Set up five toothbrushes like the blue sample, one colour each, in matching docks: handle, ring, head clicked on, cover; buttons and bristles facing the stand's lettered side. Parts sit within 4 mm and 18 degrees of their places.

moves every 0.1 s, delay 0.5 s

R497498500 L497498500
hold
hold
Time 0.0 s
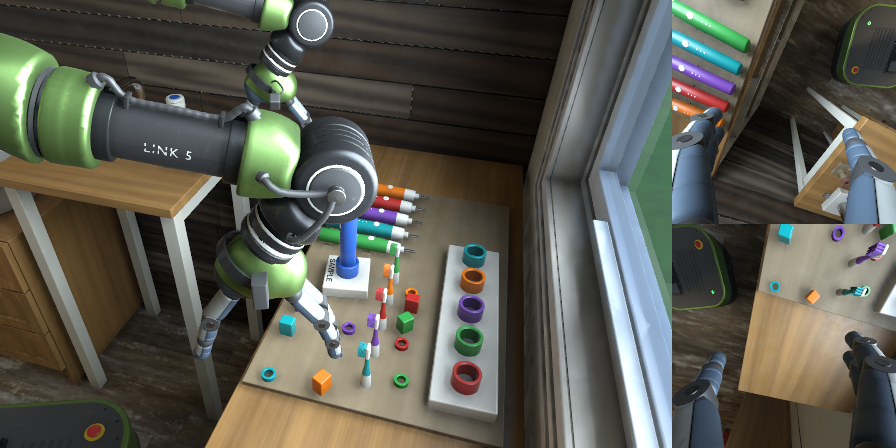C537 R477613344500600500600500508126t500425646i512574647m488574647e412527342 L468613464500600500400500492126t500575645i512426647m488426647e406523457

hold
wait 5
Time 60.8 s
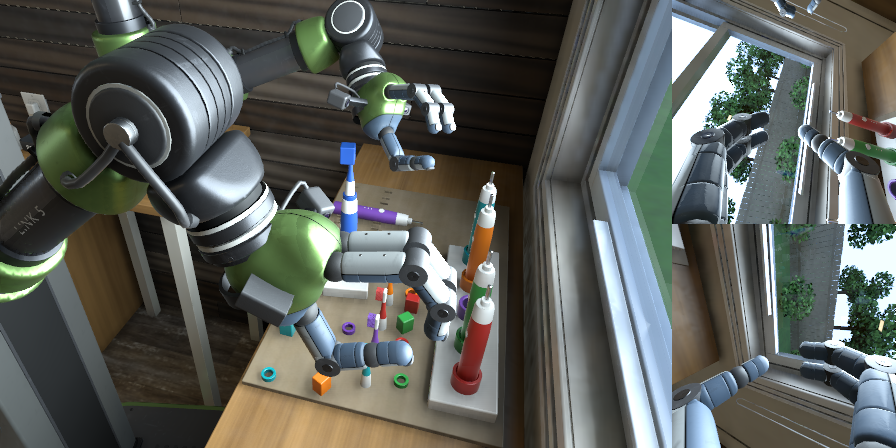C537 R511570308588542479542410494029t500476629i512523631m488523631e399577336 L525575393543506410480598498031t500525645i512476647m488476646e423577444

L506528545522513495500
L506529543522513496500
L505530541522513497500
L504531539522513499500
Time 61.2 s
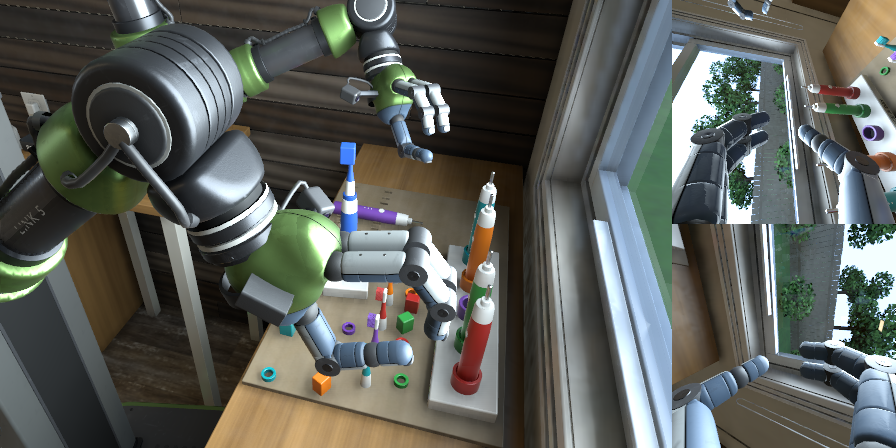C537 R511570308588542479542410494029t500476629i512523631m488523631e399577336 L528583409532524408491597522031t500525645i512476647m488476646e431576447

L504531537523513500500
L503531535523512500500
L503532532523512501500
L502533530523512502500
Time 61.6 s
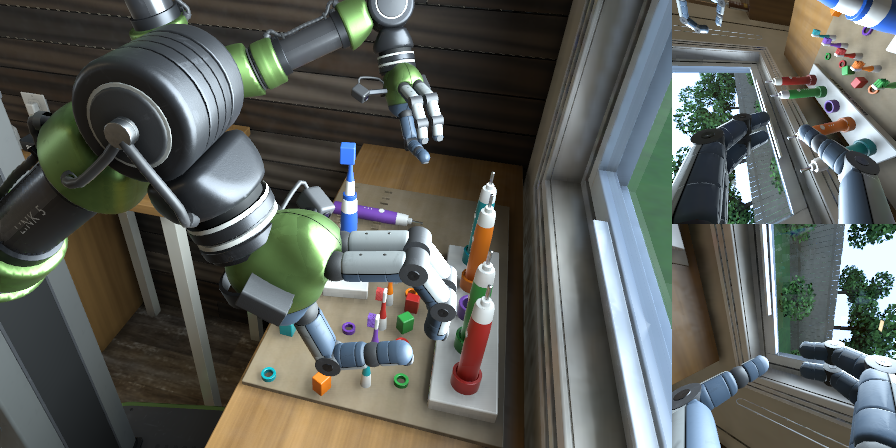C537 R511570308588543479542410494029t500476629i512523631m488523631e399577336 L530593424520544413501589545031t500525645i512476647m488476646e438575449

L501533527523512503500
L500533525523512504500
L499532523523511505500
L498532520523510506500
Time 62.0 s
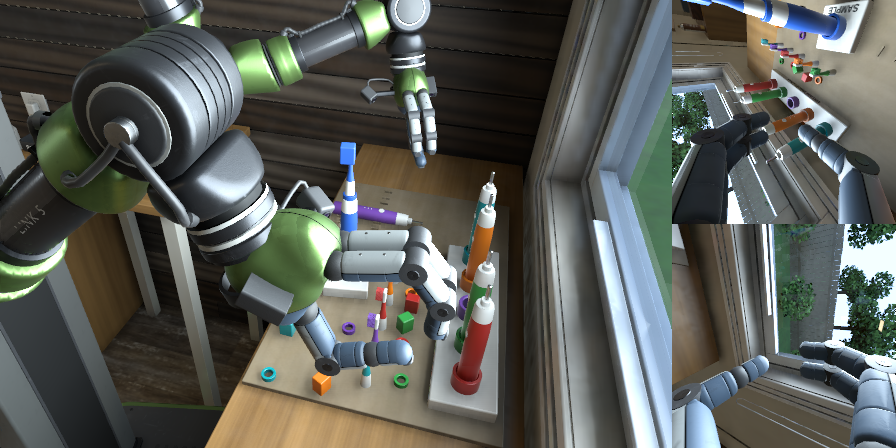C537 R511570308588543479542410494029t500476629i512523631m488523631e399577336 L531604436509564424509576565031t500525645i512476647m488476646e443573450

L497532517523510507500
L497532515523509508500
L497531513522509509500
L495530510522508510500
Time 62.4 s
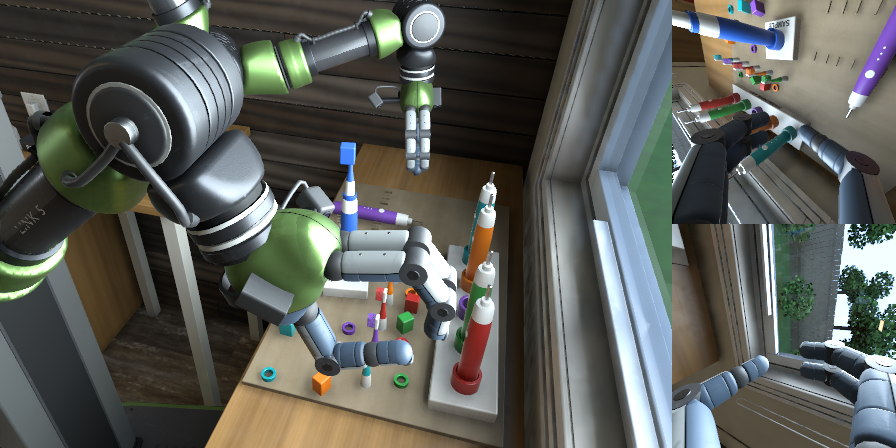C537 R511570308588543479542410494029t500476629i512523631m488523631e399577336 L532615445497581442516558580031t500525645i512476647m488476646e447572450

L494529508522508511500
L494527505521507511500
L494524503519505510500
L495518502515504508500
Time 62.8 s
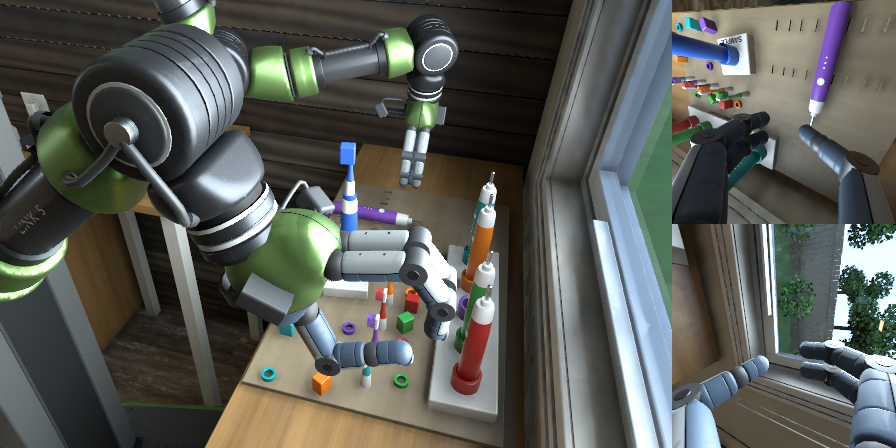C537 R511570308588542479542410494029t500476629i512523631m488523631e399577336 L531626452484592465522538590031t500525645i512476647m488476646e450570447

L495512501511503506500
L497506500507502504500
hold
hold
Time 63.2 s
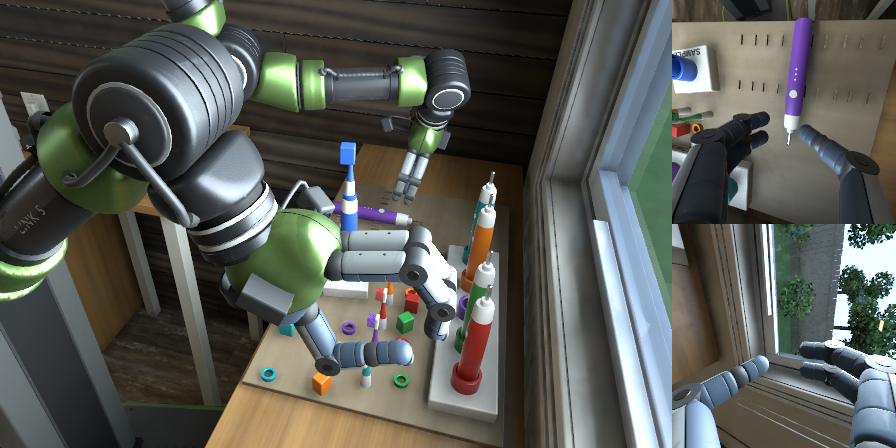C537 R511570308588543479542410494029t500476629i512523631m488523631e399577336 L529635455471595489526519595031t500525645i512476647m488476646e456568444

hold
hold
L496507500
L494514500501499499500
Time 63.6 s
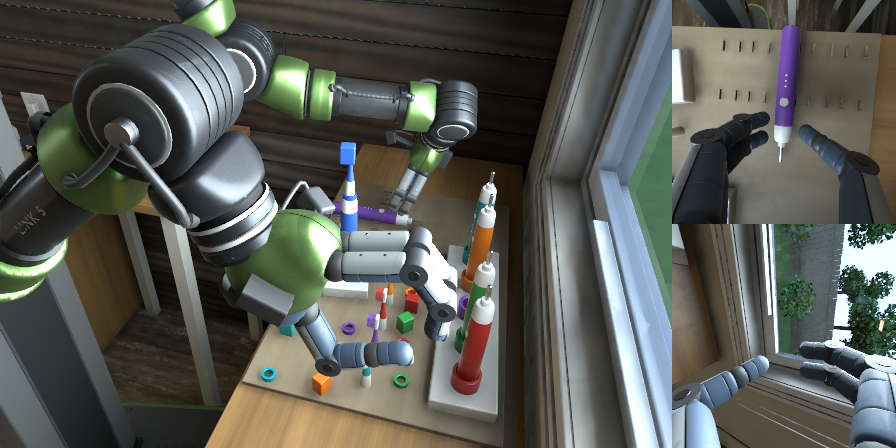C537 R511570308588543479542410494029t500476629i512523631m488523631e399577336 L528640456464593502528509595031t500525645i512476647m488476646e459566442

L492519500
L492518500
L493515500500500500500
L494512500
hold
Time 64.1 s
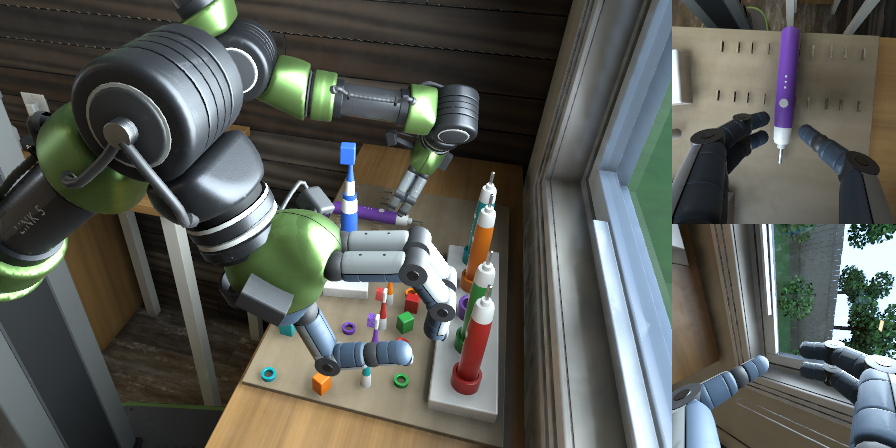C537 R511570308588543479542410494029t500476629i512523631m488523631e399577336 L528641455464593502528509596031t500525645i512476647m488476646e459566442

L497504500
hold
hold
Lt500497501i500504500m500503501
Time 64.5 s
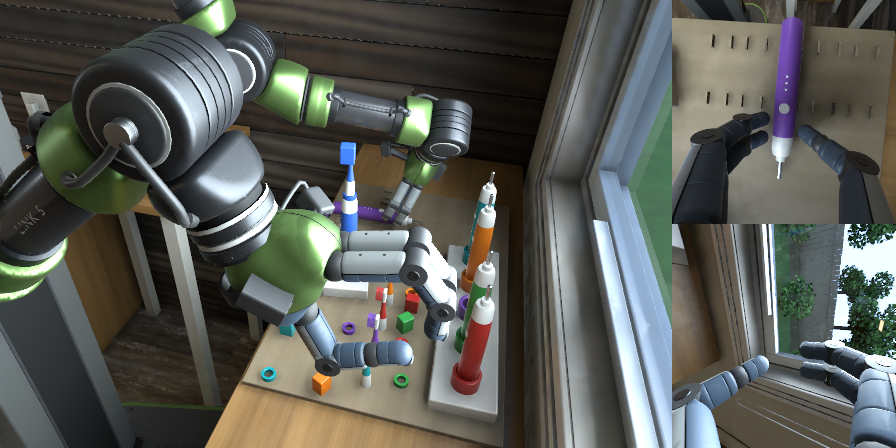C537 R511570308588543479542410494029t500476629i512523631m488523631e399577336 L526647456464593503528508596031t500525645i512476647m488476646e459567442

Li500505500m500504501
Lt500496500
Lt500494500i500505500m500506500
Lt500494500i500505500m500506500
Lt500499500i500505500m500507499
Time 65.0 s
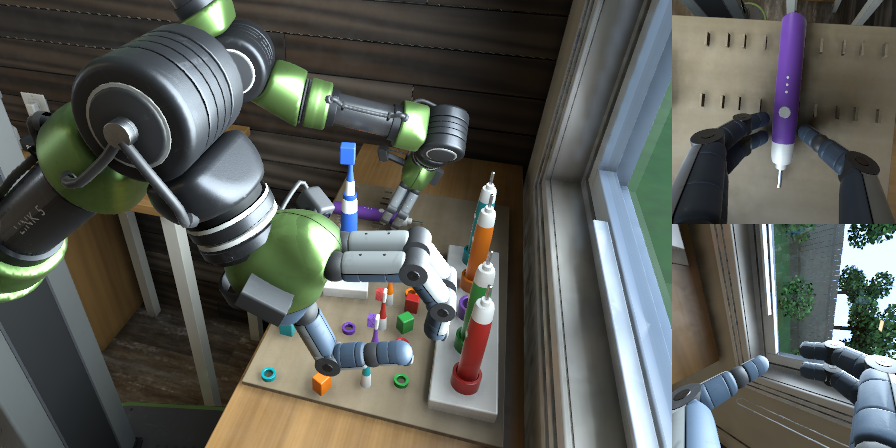C537 R511570308588542479542410494029t500476629i512523631m488523631e399577336 L525648455464593503528508596031t500525645i512476647m488476646e458567442

Lt500501500i500501500m500507499
Lm500508499
hold
L499501502
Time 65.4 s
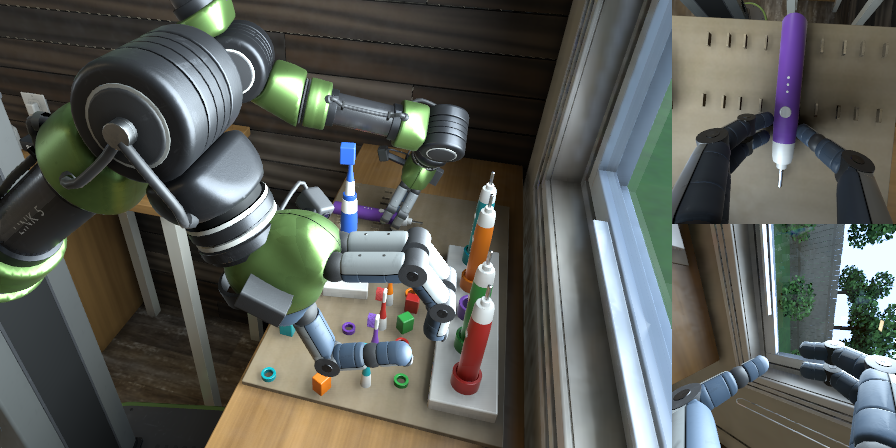C537 R511570308588542479542410494029t500476629i512523631m488523631e399577336 L525648455464593502528508596024t500520646i512482647m488478647e458567442

Lm500508499
hold
Lm500509499
hold
hold
Lm500510498
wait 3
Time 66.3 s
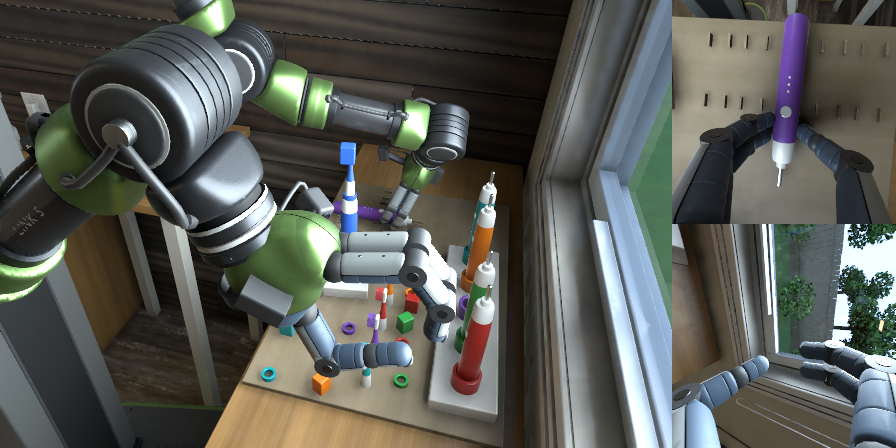C537 R511570308588542479542410494029t500476629i512523631m488523631e399577336 L525647455464593502528509596024t500521646i512483647m488479648e458567442

hold
Lm500510498
Lt500498499i500501500m500506498
Lt500490497i500507498m500512496
Lt500483493i500513495m500518493
L498500502t500478490i500517493m500521492
L498493501t500480491i500518492m500518493
L498485501
L499480500500500498500t500484493i500516493m500515494
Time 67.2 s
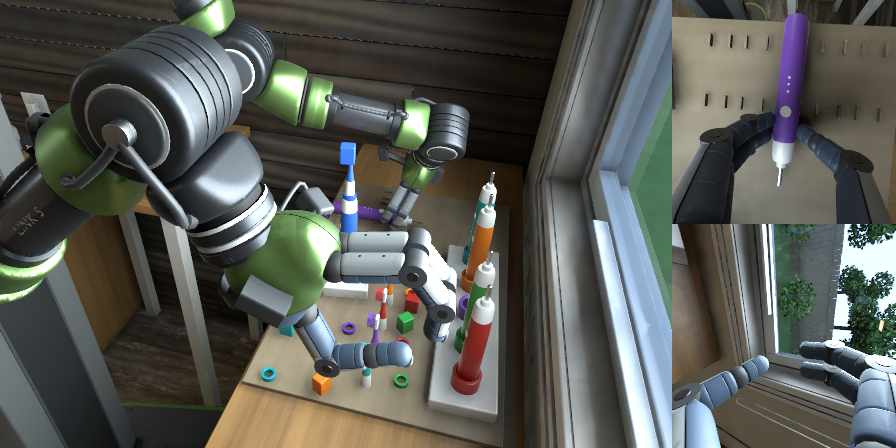C537 R511570308588542479542410494029t500476629i512523631m488523631e399577336 L525648455464593502528509596021t500520645i512483647m488480648e458567442

L499480500499500496500t500488496i500514495m500512496
L501477498498500492500
L504472495496500487500t500486495m500513496
L508464489494501482500t500484493i500514494m500515494
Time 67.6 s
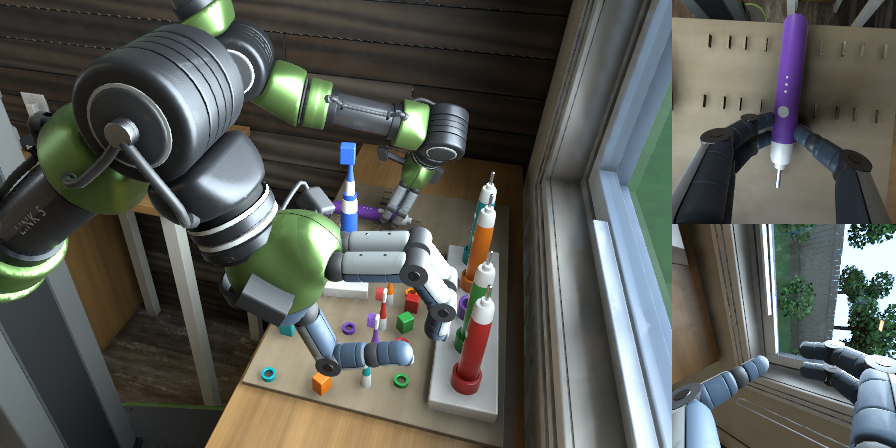C537 R511570308588543479542410494029t500476629i512523631m488523631e399577336 L525646456464593502528508596017t500517644i512484647m488483647e457567442

L511457483493501479500t500482492i500514494m500516494
L513453475493501477500t500481491m500517493
L514452468492501476500t500482492m500518493
L514453460492501476500
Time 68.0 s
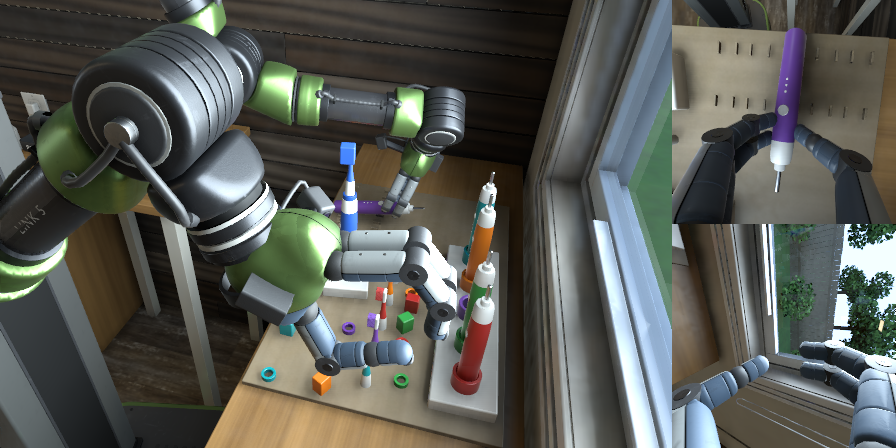C537 R511570308588542479542410494029t500476629i512523631m488523631e399577336 L526639455471596501528508596016t500518645i512486646m488483647e451570442

L514454455492501476500
L513456449492501476500
L512460445492501475500
L511464442492501475500
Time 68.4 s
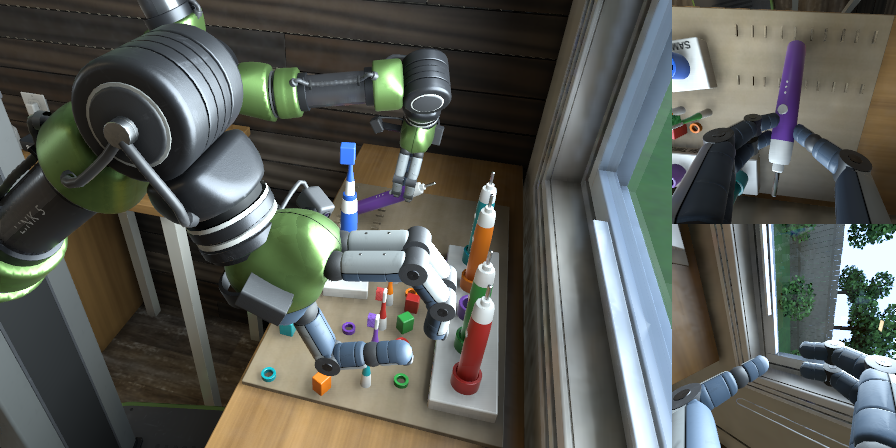C537 R511570308588542479542410494029t500476629i512523631m488523631e399577336 L530625448495600493531508595014t500517644i512487645m488483647e441574442

L510469440491500476500
L510475439491501476500
L510481440491501476500
L510488443492501475500
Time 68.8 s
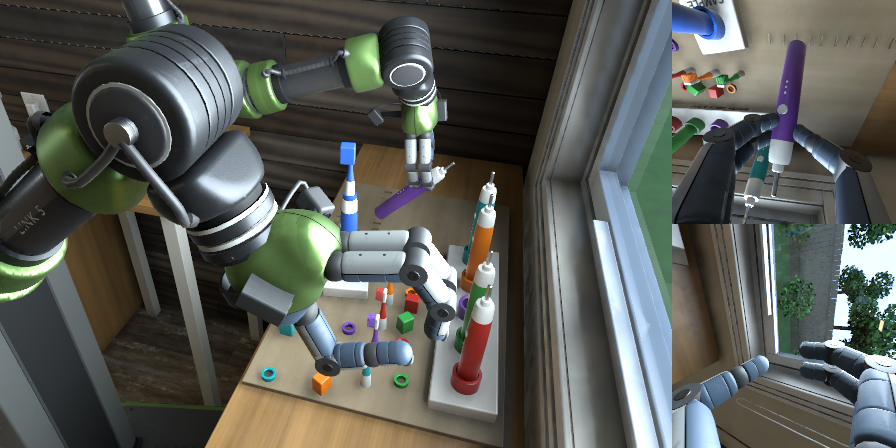C537 R511570308588542479542410494029t500476629i512523631m488523631e399577336 L536611432522596485534507594014t500517644i512487645m488483647e435575440

L509494448492501475500
L508501454492501475500
L508506460491501475500
L507512467492501475500
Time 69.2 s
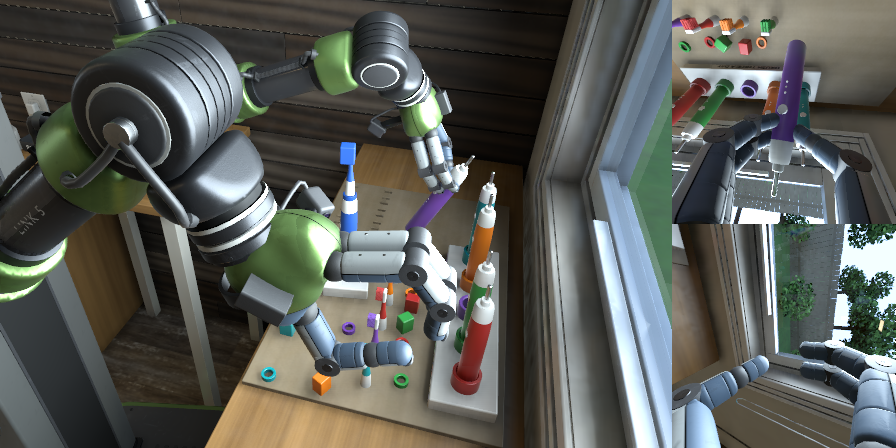C537 R511570308588542479542410494029t500476629i512523631m488523631e399577336 L540602412547585476537506593014t500517644i512487645m488483647e429576439

L506516474492501476500
L504518482492501477500
L502519489493501479500
L500516494494501483500
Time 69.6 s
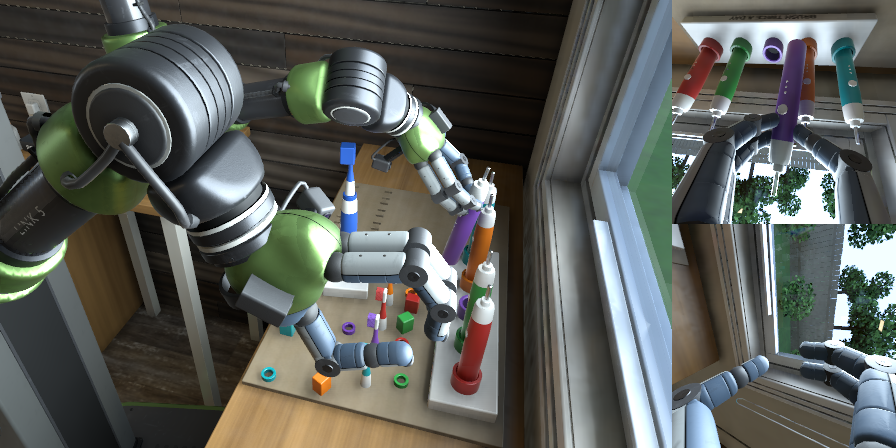C537 R511570308588543479542410494029t500476629i512523631m488523631e399577336 L545602395570564469539503592014t500517644i512487645m488483647e425577439

L499511497496501488500
L499505499497501493500
L499502500
hold
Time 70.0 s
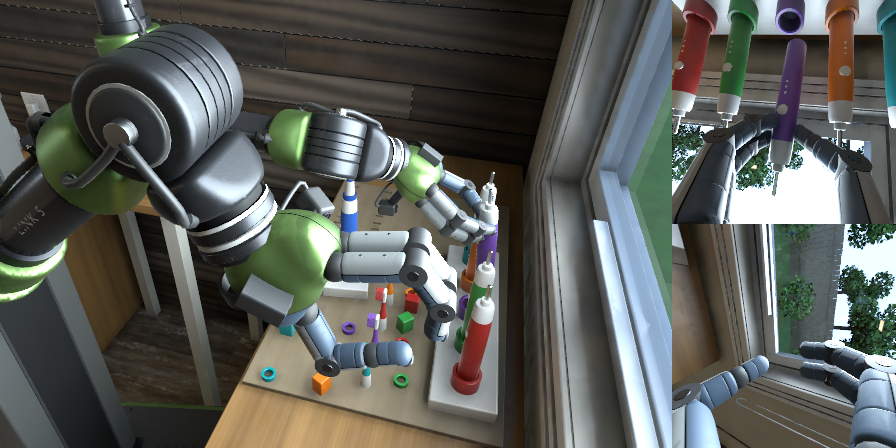C537 R511570308588543479542410494029t500476629i512523631m488523631e399577336 L547606389582545464540500592014t500517644i512487645m488483647e421577440

hold
hold
L498499501501500504500
L498498501501500508500
